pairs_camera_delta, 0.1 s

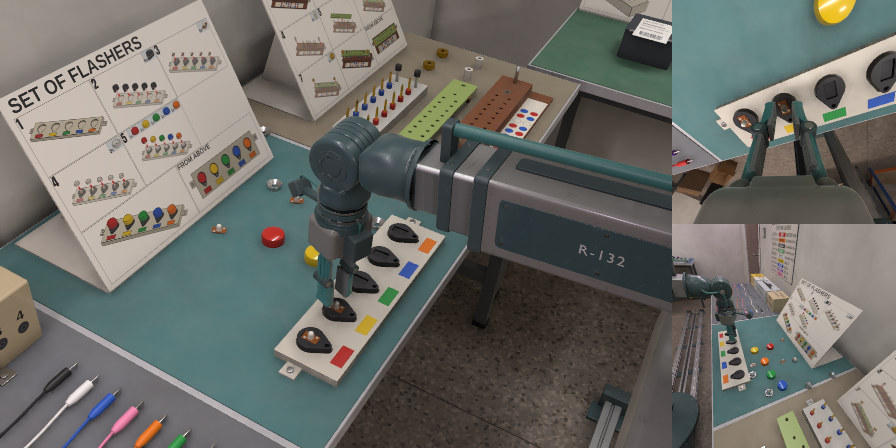R -2 91 1028, -7 77 63, 77 -36 52, 20. Camera 771, 6 -77 -63

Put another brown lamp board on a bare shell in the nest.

position x=-28 y=-25 z=+14 rotation rx=+0.3 ry=-3.1 rz=-2.5
